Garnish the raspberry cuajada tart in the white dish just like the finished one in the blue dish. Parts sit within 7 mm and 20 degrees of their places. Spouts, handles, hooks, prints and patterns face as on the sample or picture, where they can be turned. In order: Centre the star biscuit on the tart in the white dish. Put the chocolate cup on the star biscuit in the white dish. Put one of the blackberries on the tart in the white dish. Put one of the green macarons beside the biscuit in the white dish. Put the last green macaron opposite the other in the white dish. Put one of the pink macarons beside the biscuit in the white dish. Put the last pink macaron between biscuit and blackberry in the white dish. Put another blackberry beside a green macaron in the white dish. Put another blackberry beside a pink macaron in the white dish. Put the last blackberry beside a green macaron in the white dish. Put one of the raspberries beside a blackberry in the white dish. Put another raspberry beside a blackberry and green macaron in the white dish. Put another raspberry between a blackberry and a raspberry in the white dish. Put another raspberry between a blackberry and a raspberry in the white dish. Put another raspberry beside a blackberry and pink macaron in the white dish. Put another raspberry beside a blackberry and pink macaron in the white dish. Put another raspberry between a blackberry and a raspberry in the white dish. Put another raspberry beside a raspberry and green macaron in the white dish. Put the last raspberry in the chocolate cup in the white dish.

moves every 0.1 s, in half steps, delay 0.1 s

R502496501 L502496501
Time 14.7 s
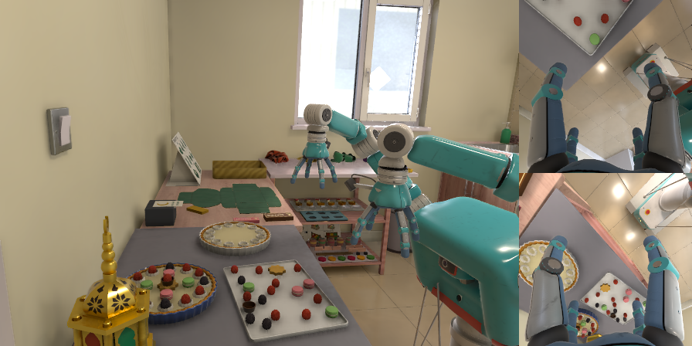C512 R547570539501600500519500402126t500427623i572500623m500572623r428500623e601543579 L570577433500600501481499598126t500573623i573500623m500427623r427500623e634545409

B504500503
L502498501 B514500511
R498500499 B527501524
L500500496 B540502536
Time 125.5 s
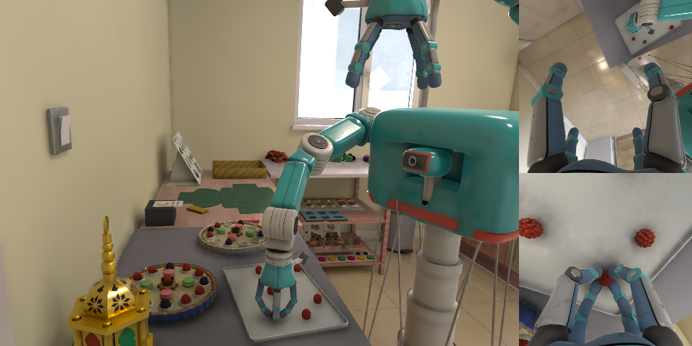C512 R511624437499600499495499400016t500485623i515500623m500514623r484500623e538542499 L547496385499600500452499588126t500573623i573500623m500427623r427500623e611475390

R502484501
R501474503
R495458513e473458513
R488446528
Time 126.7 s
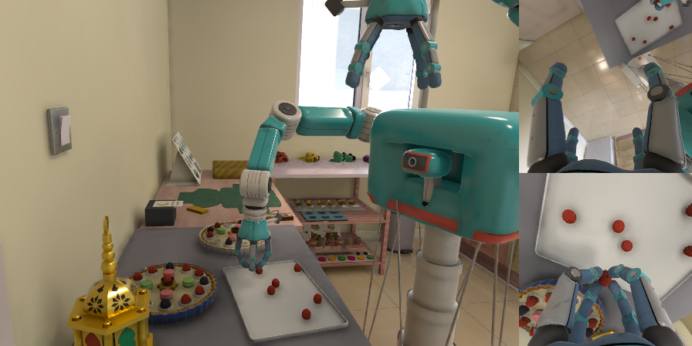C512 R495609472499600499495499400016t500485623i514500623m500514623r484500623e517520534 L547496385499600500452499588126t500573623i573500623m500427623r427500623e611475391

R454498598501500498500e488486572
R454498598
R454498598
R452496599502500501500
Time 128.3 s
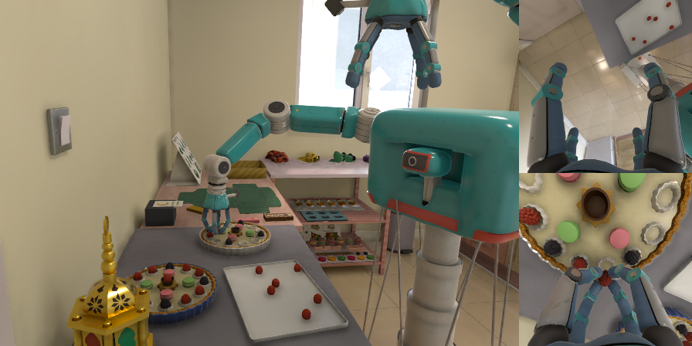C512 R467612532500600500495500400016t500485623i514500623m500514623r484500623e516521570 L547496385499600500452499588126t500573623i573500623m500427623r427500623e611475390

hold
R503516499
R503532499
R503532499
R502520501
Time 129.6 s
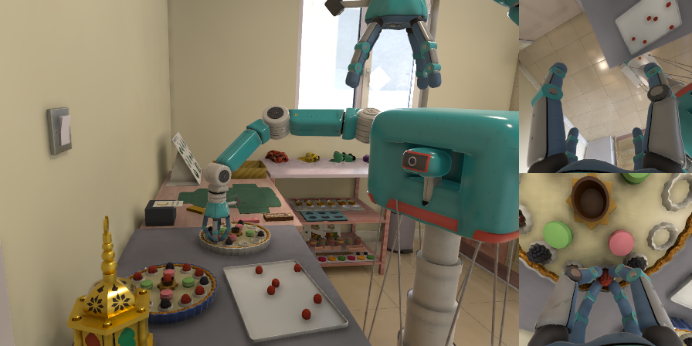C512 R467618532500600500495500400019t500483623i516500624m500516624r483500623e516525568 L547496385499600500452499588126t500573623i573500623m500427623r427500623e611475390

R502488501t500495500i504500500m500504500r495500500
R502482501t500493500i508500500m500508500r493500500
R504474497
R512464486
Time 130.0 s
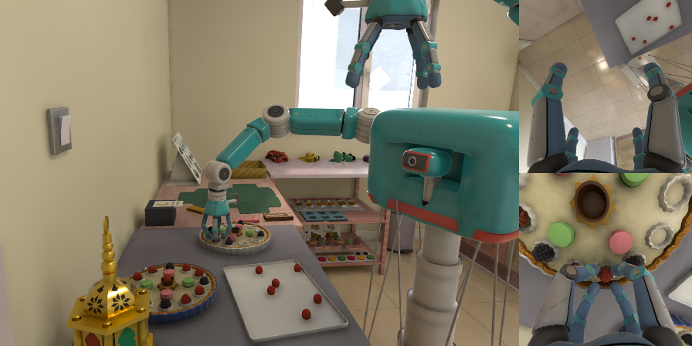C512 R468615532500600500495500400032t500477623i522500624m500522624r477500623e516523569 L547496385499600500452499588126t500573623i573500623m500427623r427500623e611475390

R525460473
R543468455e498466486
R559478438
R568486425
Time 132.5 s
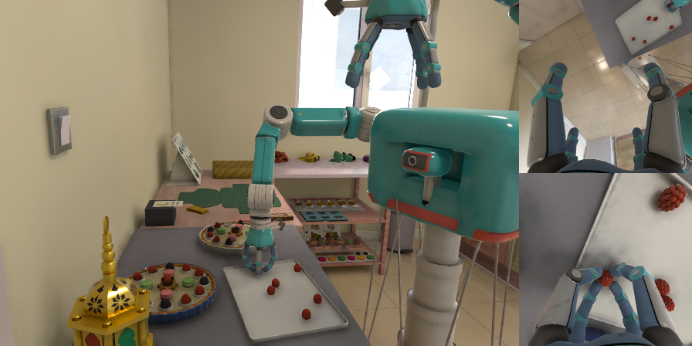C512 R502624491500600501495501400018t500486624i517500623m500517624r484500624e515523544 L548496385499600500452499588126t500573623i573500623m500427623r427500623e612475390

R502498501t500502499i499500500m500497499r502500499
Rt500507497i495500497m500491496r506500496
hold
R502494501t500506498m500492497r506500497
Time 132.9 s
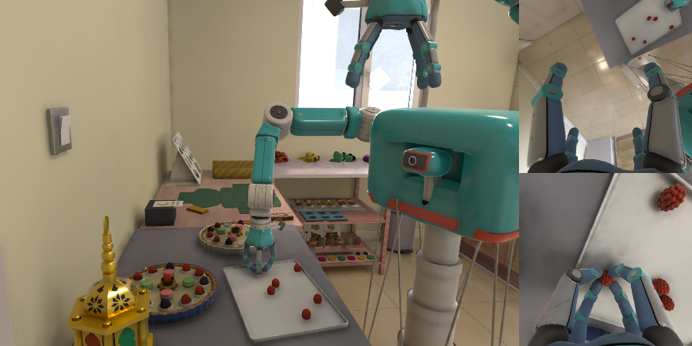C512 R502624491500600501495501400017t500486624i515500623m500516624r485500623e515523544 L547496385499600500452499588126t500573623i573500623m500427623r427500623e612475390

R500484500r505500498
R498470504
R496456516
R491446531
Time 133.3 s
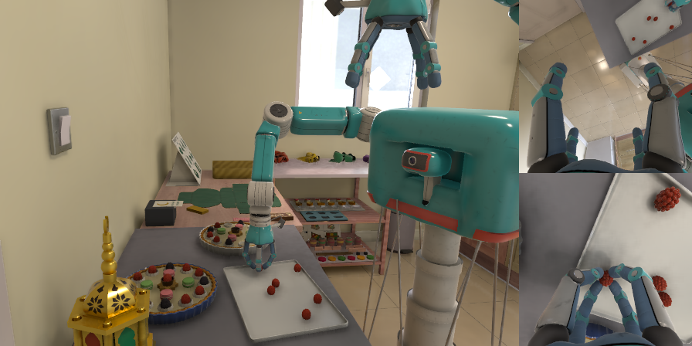C512 R502620492500600501495501400015t500487624i515500623m500516624r485500623e515520547 L547496385499600501452499588126t500573623i573500623m500427623r427500623e612475390

R479448559500502500500
R470458584500506500500e505464574
R465472599500510500500e509470579
R463482602500510500500
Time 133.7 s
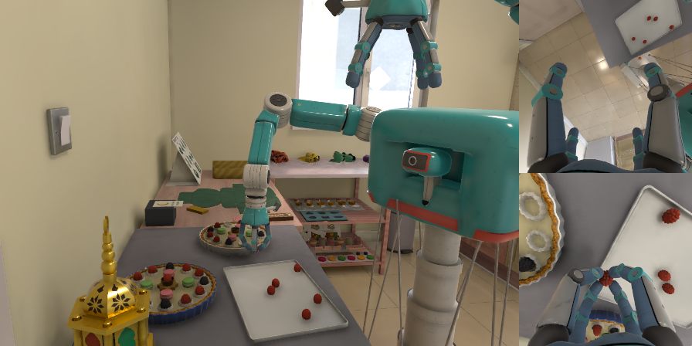C512 R497611506500600501492500400015t500487624i515500623m500516624r485500623e516512562 L547496385499600501452499588126t500573623i573500623m500427623r427500623e611475390

R464490605500512500500
R463494607500514500500
R463498607500514500500
R462498604500514500500e521500560
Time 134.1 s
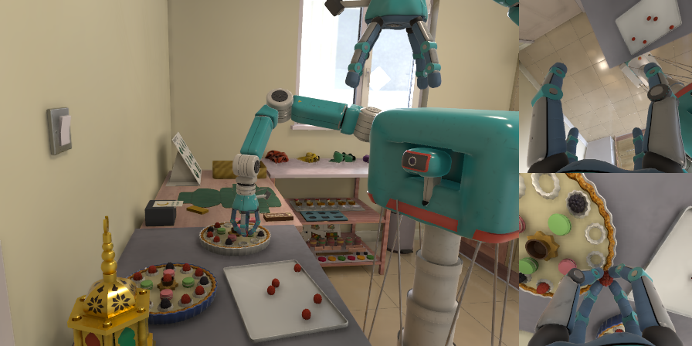C512 R489609529500600500483500402015t500487624i515500623m500516624r485500623e520511579 L547496385499600500452499588126t500573623i573500623m500427623r427500623e611475390

R461498606502514501500e522498554
R461496606502512501500e524498550
R463498602500510500500e521502542
R465498599500508500500
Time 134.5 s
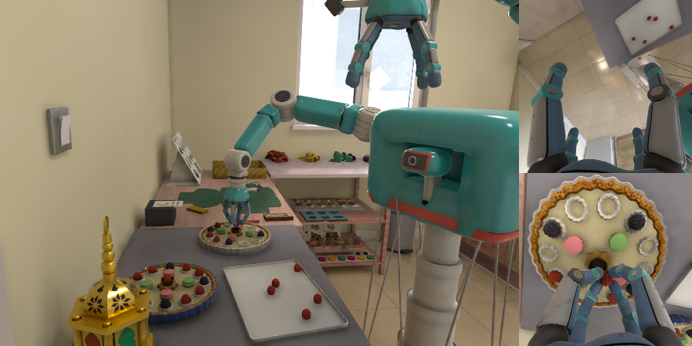C512 R481609552500600501473501404015t500487624i515500623m500516624r485500623e525511590 L548496385499600501452499588126t500573623i573500623m500427623r427500623e611475390

R469500587502506501500
R476504569
R486508545
R493510528
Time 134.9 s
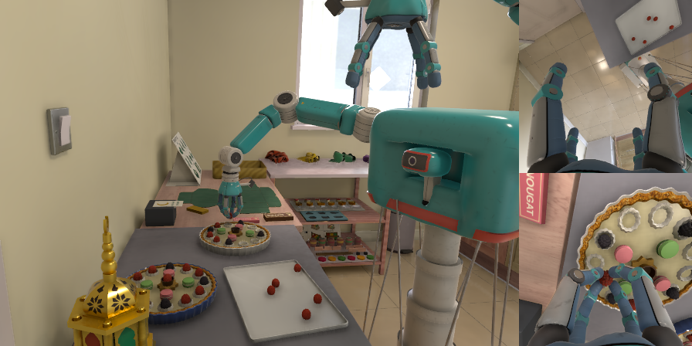C512 R475610569500600501470501405015t500487624i515500623m500516624r485500623e527514594 L548496385499600500452499588126t500573623i573500623m500427623r427500623e611475390

hold
R499500502
hold
hold
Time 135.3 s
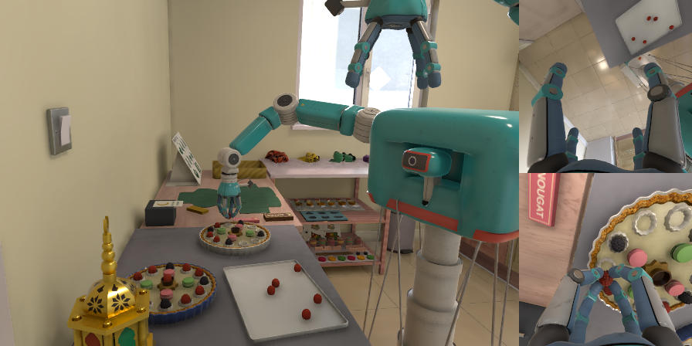C512 R474612571500600501470501405015t500487624i515500623m500516624r485500623e527515594 L548496385499600500452499588126t500573623i573500623m500427623r427500623e611475390

R502516501
R503534499
R502534501
R502522501
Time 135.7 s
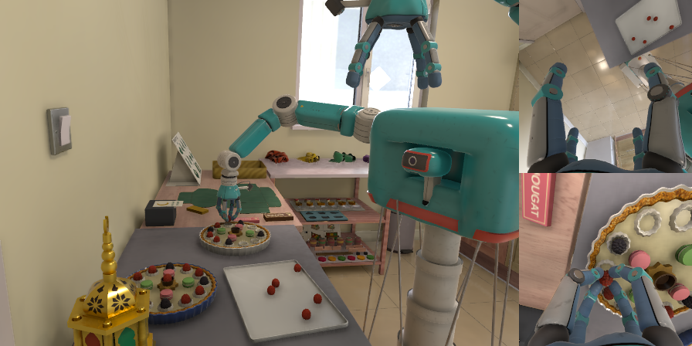C512 R474617571500600501470501405015t500487624i515500623m500516624r485500623e526518593 L547496385499600500452499588126t500573623i573500623m500427623r427500623e611475390

R504510502
hold
hold
hold
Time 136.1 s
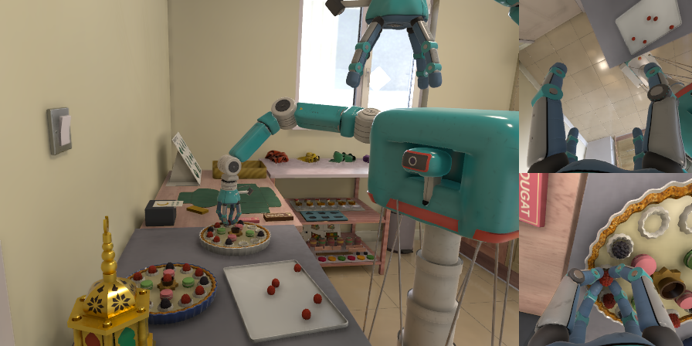C512 R474619571500600501470501405015t500487624i515500623m500516624r485500623e525519593 L548496385499600500452499588126t500573623i573500623m500427623r427500623e611475390

R502500501498500499500t500502499i497500499m500497499r503500499
R502498501t500501500i499500500m500499500r501500500
Rt500498500i502500500m500502500r498500500
Rt500497500i503500500m500503500r497500500
R502494501t500496500i504500500m500505500r496500500
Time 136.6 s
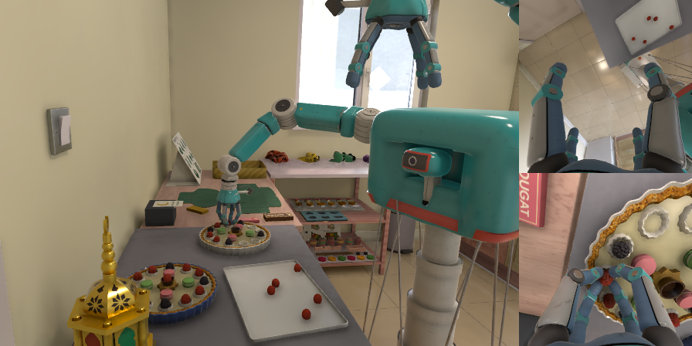C512 R474619571500600500470500405017t500485624i517500623m500516624r484500624e526519593 L548496385499600500452499588126t500573623i573500623m500427623r427500623e611475390

R502488501t500491500i508500500m500509500r492500500
R502480501502500501500t500491499
R504472497t500494499i504500500m500505500
R510464480i502500500m500501500e504472500
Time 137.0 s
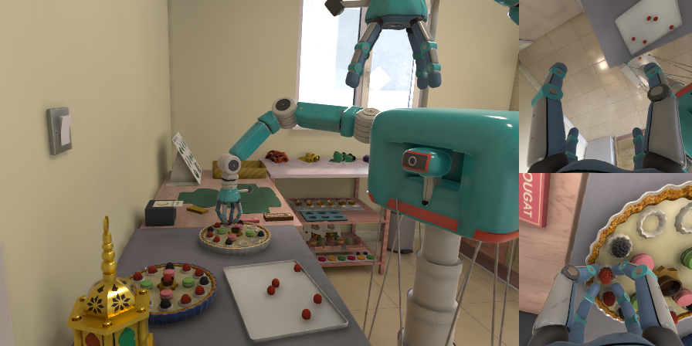C512 R474616571500600501470501405033t500477624i523500623m500524623r477500623e526517594 L547496385499600500452499588126t500573623i573500623m500427623r427500623e611475390

R519460458
R530468432
R540480413
R543488403
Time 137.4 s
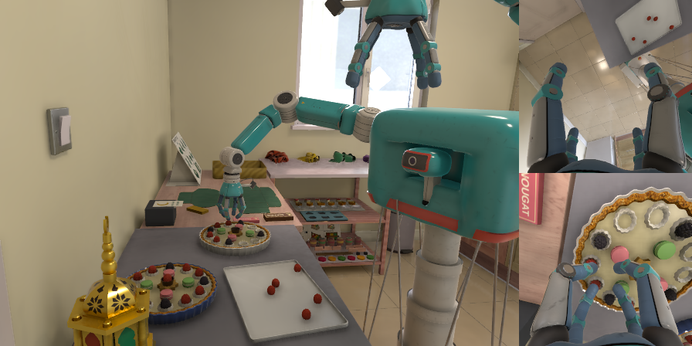C512 R479610560500600501470501405035t500476623i524500623m500524623r476500624e526512591 L548496385499600500452499588126t500573623i573500623m500427623r427500623e611475390

R543492399e479486453
R546496398
R545496399
R548498399
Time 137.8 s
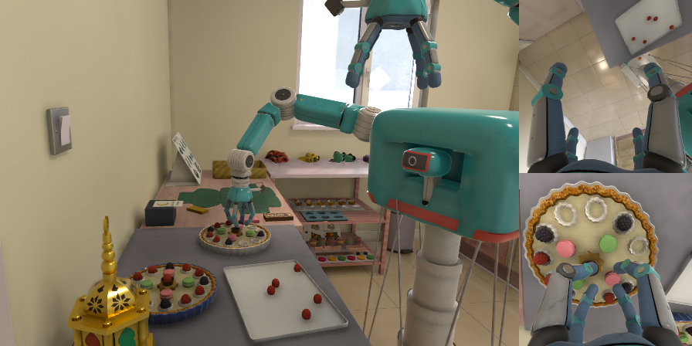C512 R488609538500600501470501405035t500476623i524500623m500524623r476500624e521510581 L547496385499600500452499588126t500573623i573500623m500427623r427500623e611475390

R547498400e478500433
R545498399e481498427
R545496399e484500422
R547496400498500499500e488502422
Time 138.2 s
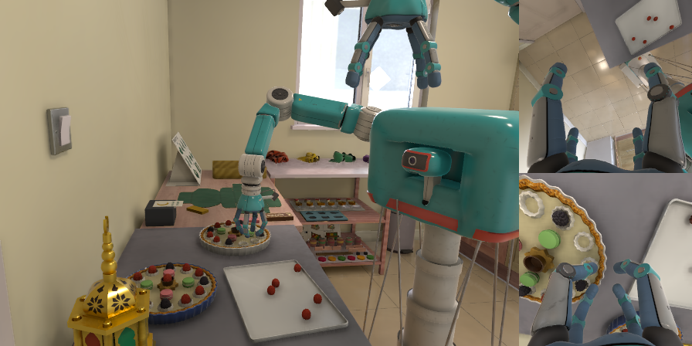C512 R497609516500600501470501405035t500476623i524500623m500524623r476500624e517509565 L548496385499600500452499588126t500573623i573500623m500427623r427500623e612475390

R547498400
R545498399
R545496399
R544496401e506510413
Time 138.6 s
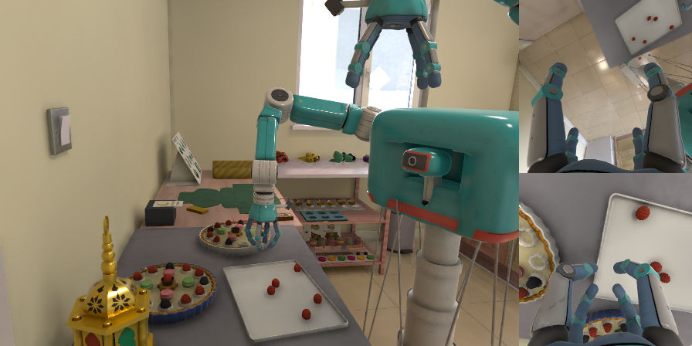C512 R506609493500600501470501405035t500476623i524500623m500524623r476500624e516512547 L547496385499600500452499588126t500573623i573500623m500427623r427500623e611475390

R545496399e513508410
R547498400e517514414
R547498400e522522414
R545498399e528522415
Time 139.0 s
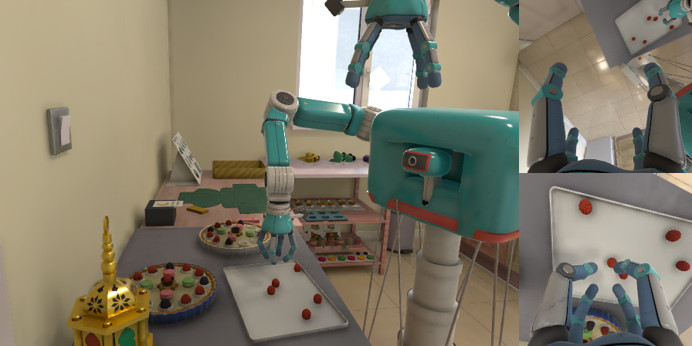C512 R516609471500600501470501405035t500476623i524500623m500524623r476500624e519515528 L547496385499600500452499588126t500573623i573500623m500427623r427500623e611475390

R545498399e534522416
R544502401e540530417
R543510407e545536422
R534520425e544540432
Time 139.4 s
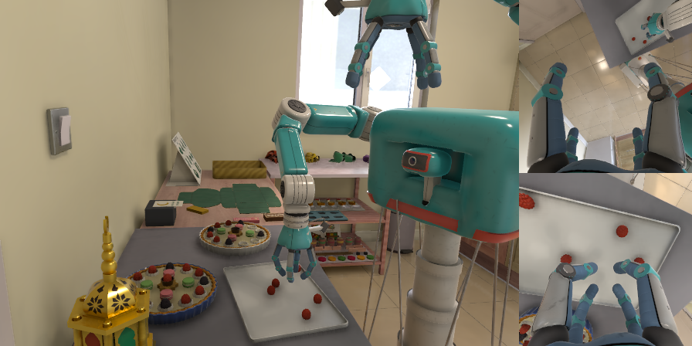C512 R525610449500600501470501405035t500476623i524500623m500524623r476500624e527521510 L548496385499600501452499588126t500573623i573500623m500427623r427500623e611475391

R527526444e537542449
R516528468e526532471
R507524486
R501512498
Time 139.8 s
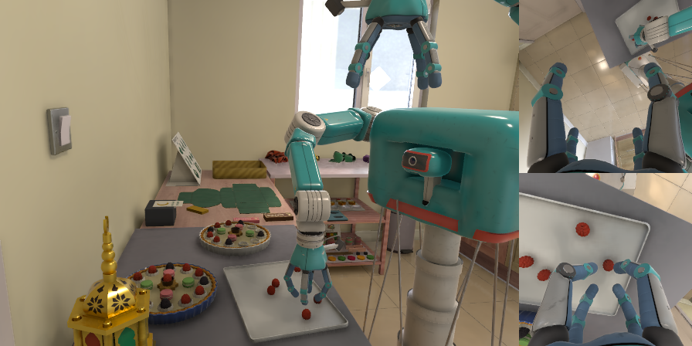C512 R529615438500600501470501405035t500476623i524500623m500524623r476500624e533528502 L548496385499600500452499588126t500573623i573500623m500427623r427500623e612475390

hold
hold
hold
R500516500t500504500i496500500m500495500r505500500
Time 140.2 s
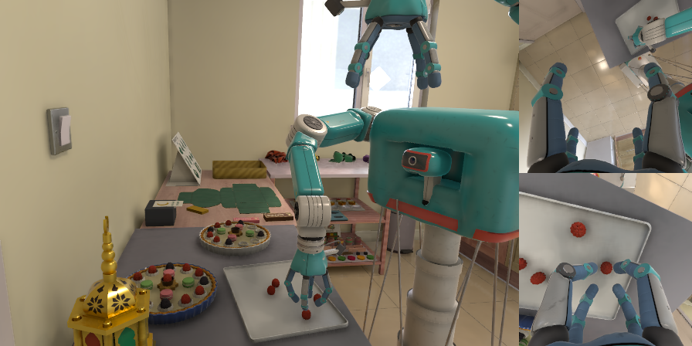C512 R529617438500600501470501405035t500476623i524500623m500524623r476500624e533529502 L547496385499600500452499588126t500573623i573500623m500427623r427500623e612475390

R500534500t500505500i495500500m500494500r506500500
R502534501t500505500
R503522499t500505500i495500500m500494500r506500500
R502510501t500505500i495500500m500494500r506500500
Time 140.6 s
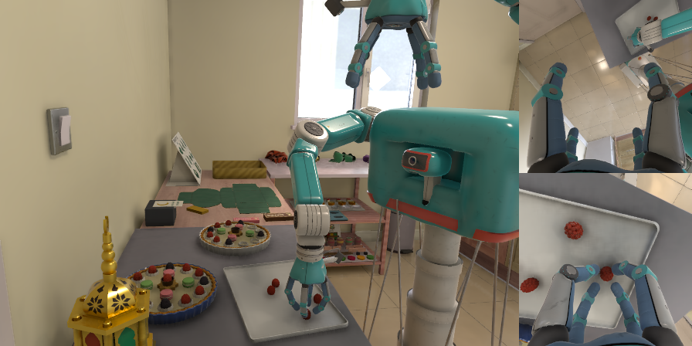C512 R529623438500600501470501405025t500481623i520500623m500519624r481500624e535534501 L547496385499600500452499588126t500573623i573500623m500427623r427500623e612475390

R502502501t500505500i495500500m500494500r506500500
Rt500505500i495500500m500494499r506500499
Rt500501500i499500500m500497499r503500499
Rt500504498i494500497m500493497r507500497
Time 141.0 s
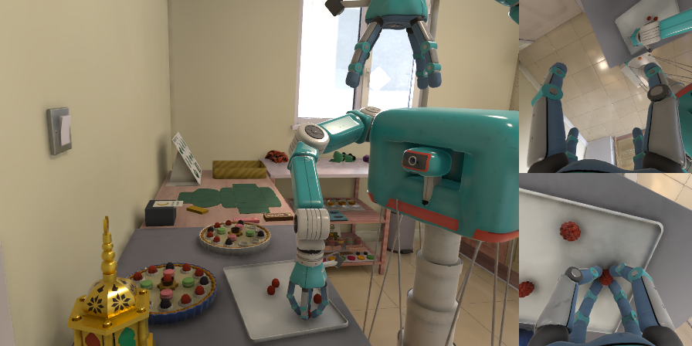C512 R529624438500600501470501405017t500484624i517500624m500515624r485500624e535535501 L547496385499600500452499588126t500573623i573500623m500427623r427500623e612475390

hold
R502496501r506500497
R502494501
R502484501
R501474503
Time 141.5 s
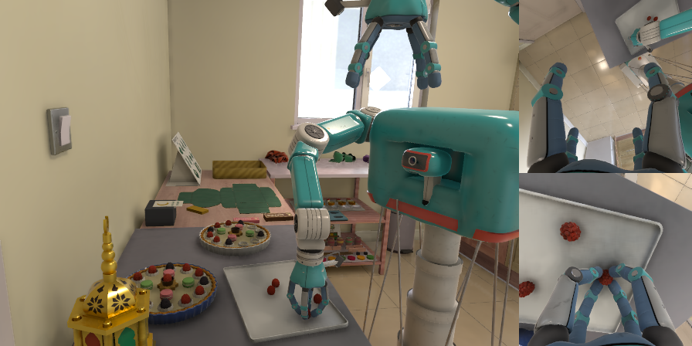C512 R529623438500600501470501405016t500485623i516500623m500514624r486500623e535534501 L547496385499600500452499588126t500573623i573500623m500427623r427500623e612475390

R497460510
R491450522
R478450547e463448542
R469456569e456444560
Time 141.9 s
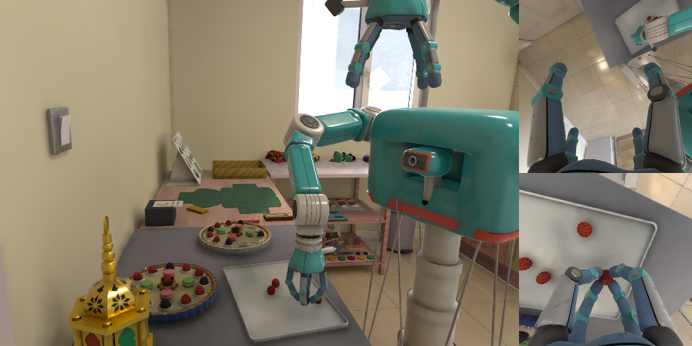C512 R527614443500600501470500405016t500485623i516500623m500514624r486500623e529525506 L548496385499600501452499588126t500573623i573500623m500427623r427500623e611475390

R462468586e454454573
R460478592e460462578
R459486593e464472578
R459492593e470478581
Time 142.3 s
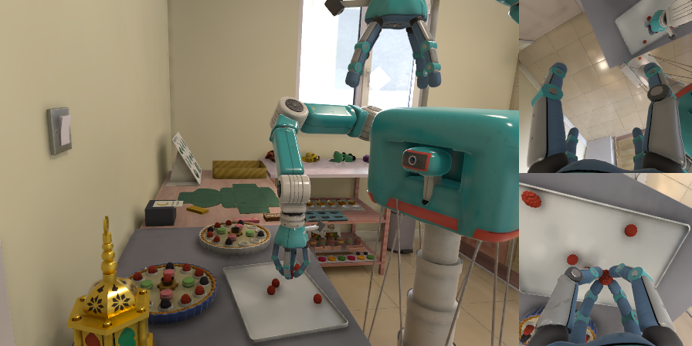C512 R518609463500600500470500405016t500485623i516500623m500514624r486500623e520516523 L548496385499600500452499588126t500573623i573500623m500427623r427500623e612475390

R458496595e475482579
R458496595e480480582
R459496593e485486582
R458498595e489488582
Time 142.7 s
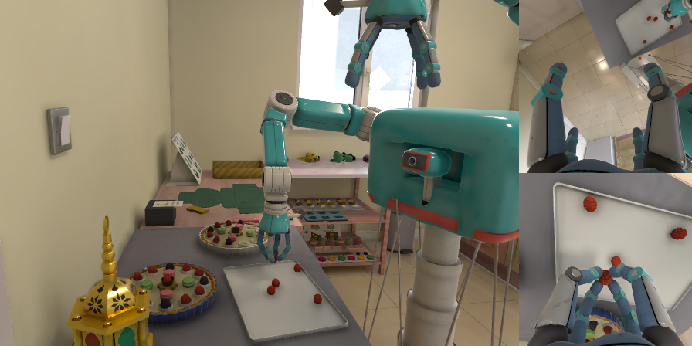C512 R509609483500600500470500405016t500485623i516500623m500514624r486500623e516512541 L548496385499600500452499588126t500573623i573500623m500427623r427500623e611475390

R459498593
R458498595
R458498595
R459496593e506496575
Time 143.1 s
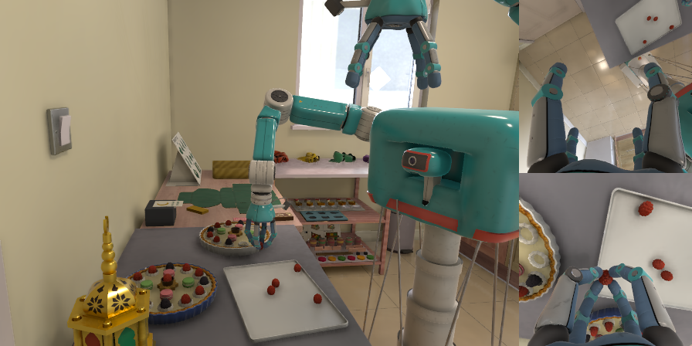C512 R500609504500600500470500405016t500485623i516500623m500514624r486500623e516511559 L547496385500600500452499588126t500573623i573500623m500427623r427500623e611475390

R460498592e510494568
R462498584e512494560
R467500573
R473502558
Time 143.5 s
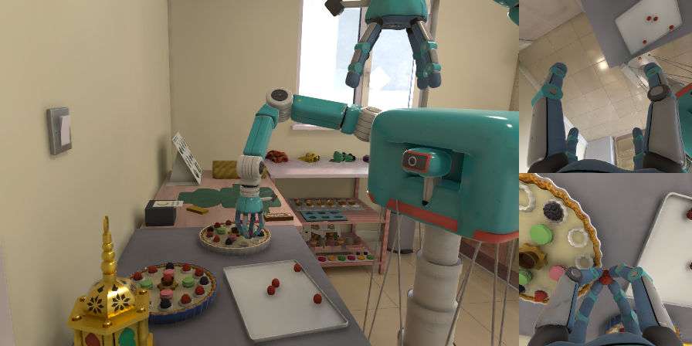C512 R492609522500600500470500405016t500485623i516500623m500514624r486500623e518510572 L547496385499600500452499588126t500573623i573500623m500427623r427500623e611475390

R483508538
R492510520
R498506508
hold
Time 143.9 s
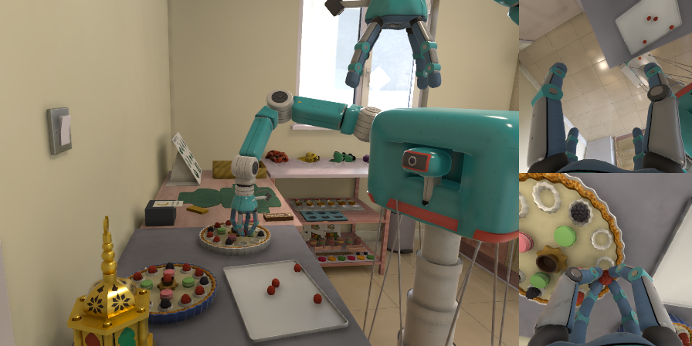C512 R490612528500600501470501405016t500485623i516500623m500514624r486500623e519512575 L547496385499600500452499588126t500573623i573500623m500427623r427500623e611475390

hold
R503516499
R503532499
R500532500
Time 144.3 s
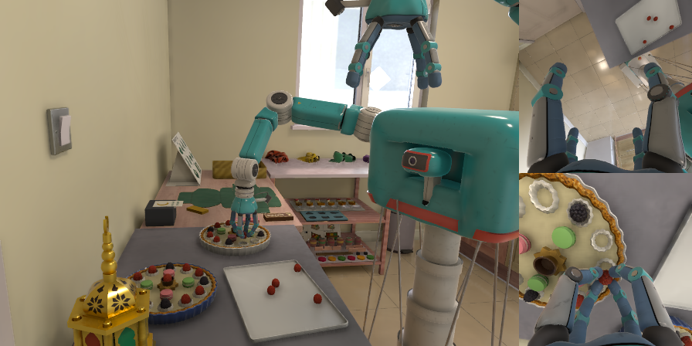C512 R490616528500600501470501405016t500485623i516500623m500514624r486500623e518514574 L547496385499600500452499588126t500573623i573500623m500427623r427500623e611475390

R500520500
R502508501
Rt500504498m501494497r504499498
R502498501
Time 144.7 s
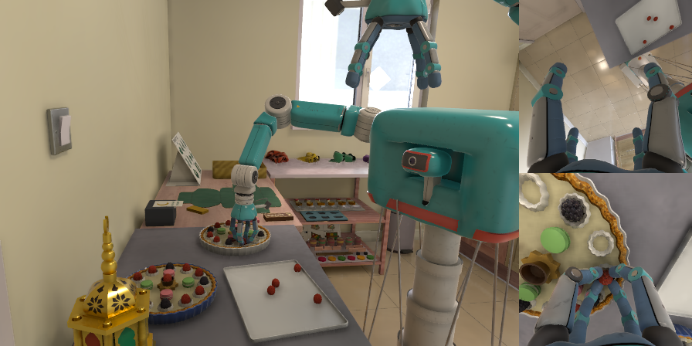C512 R490619528500600501470501405015t500485623i516500623m500514623r486500623e518516573 L547496385499600500452499588126t500573623i573500623m500427623r427500623e611475390

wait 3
R502496501t500502499i498500499m500497499r502500499
Rt500499500i499500500m500500501r501500500
Rt500498500i502500500m500502500r499500500
R502494501t500497500i503500500m500503500r497500500
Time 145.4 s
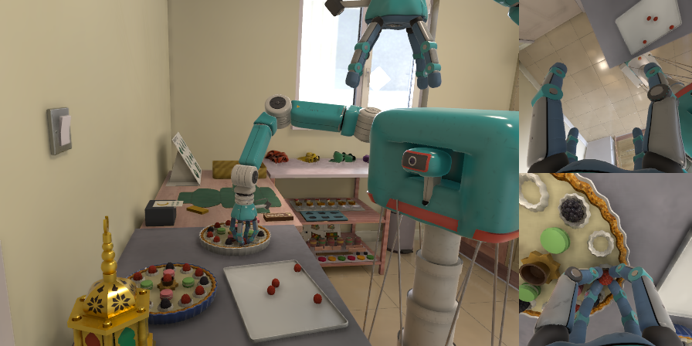C512 R490618528500600501470501405017t500485623i516500623m500515624r485500624e518516573 L547496385499600500452499588126t500573623i573500623m500427623r427500623e611475390

R502492501t500496500i504500500m500504499r496500500
R500488500t500493500i508500500m500509500r491500500
R500482500t500494500i506500500m500508500
R504476500m500506500
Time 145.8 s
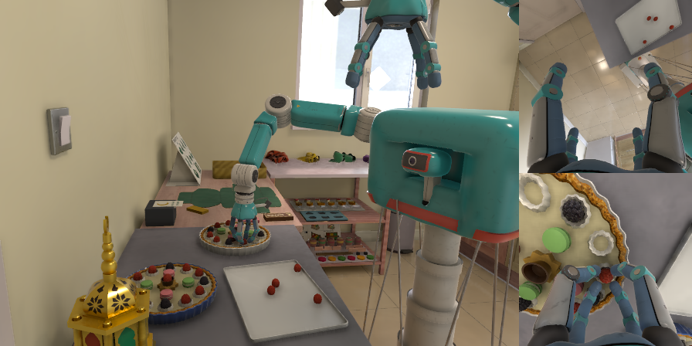C512 R490617528500600501470501405028t500479623i521500623m500520624r480500624e518515574 L547496385499600500452499588126t500573623i573500623m500427623r427500623e611475390

R515468492t500498500e503478499
R529460479e503472495
R550466463500504500500e501472485
R569478450500508500500
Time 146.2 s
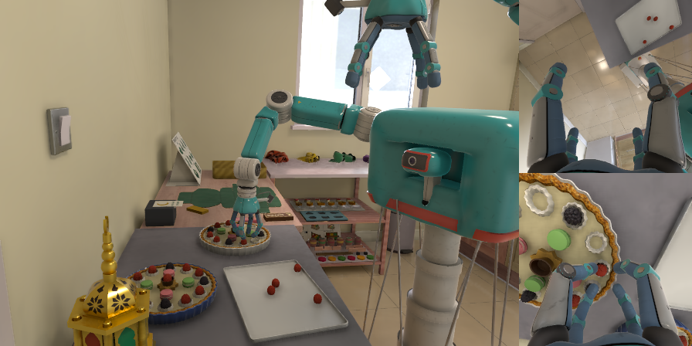C512 R494610524500600501469501405035t500476623i524500623m500524624r476500624e519510573 L547496385499600500452499588126t500573623i573500623m500427623r427500623e611475390

R578486441500510500500
R581492438500512500500
R583496439500512500500
R583500439498514499500e493498440
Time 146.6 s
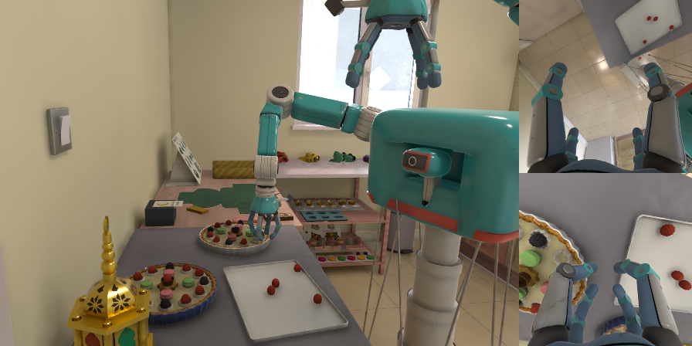C512 R510608511500600501462501407035t500476623i524500623m500524624r476500624e517508564 L547496385499600500452499588126t500573623i573500623m500427623r427500623e611475390

R580506440498512499500e494502434
R573512445500510500500e495510430
R560520457
R543526468498504499500
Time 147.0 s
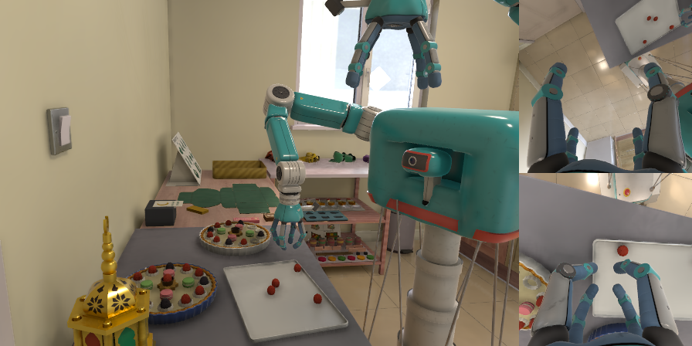C512 R526611499499600501455500411035t500476623i524500623m500524624r476500624e516510550 L548496385499600500452499588126t500573623i573500623m500427623r427500623e611475390

R524526483
R509520496
R504512500
hold
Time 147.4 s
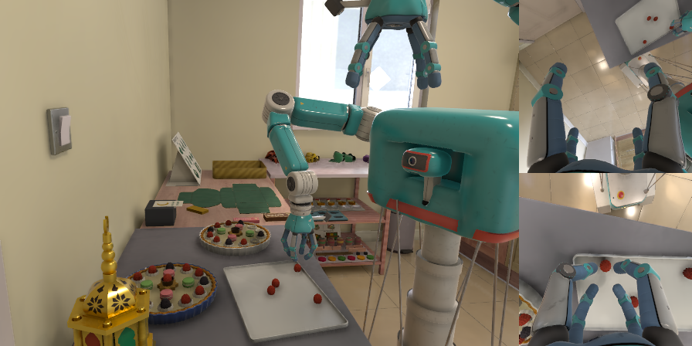C512 R530616495500600500454500411035t500476623i524500623m500524624r476500624e515514546 L547496385499600500452499588126t500573623i573500623m500427623r427500623e611475390

hold
hold
R501516503t500505500i495500500m500494500r506500500
R501534503
